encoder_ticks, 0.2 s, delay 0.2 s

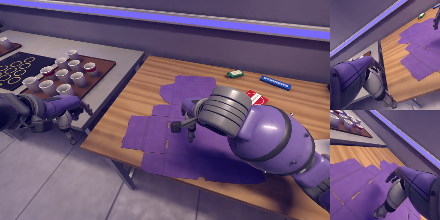R joints 67 33 -50 134 23 -102 56, 444 -70 95, 3 1 -100, 99 13 3, 59, tips 15 -4 124, 16 96 125, 6 44 74, -10 40 66. L joints 36 55 -2 140 47 -88 34, 421 248 125, 1 -2 -100, -99 13 -1, 59, tips 15 4 125, 16 -96 126, 6 -44 74, -10 -40 67. Torso joints 379. Base. Head 0 49. Camera 179 1 474, 65 0 -76, 0 -100 0
2813,2424,1480,3577,2307,889,2686,59,15,-4,124,16,96,125,6,44,74,-10,40,66,2463,2674,2029,3641,2588,1042,2436,59,15,4,125,16,-96,126,6,-44,74,-10,-40,67,379,0,0,2048,2049,2609

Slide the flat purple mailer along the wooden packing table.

2778,2653,1604,3418,2599,1321,2323,31,16,15,107,16,79,108,6,44,74,-10,41,66,2679,2523,1797,3469,2579,1138,2239,34,15,-14,109,16,-79,109,6,-44,74,-10,-40,67,378,0,0,2048,2050,2609
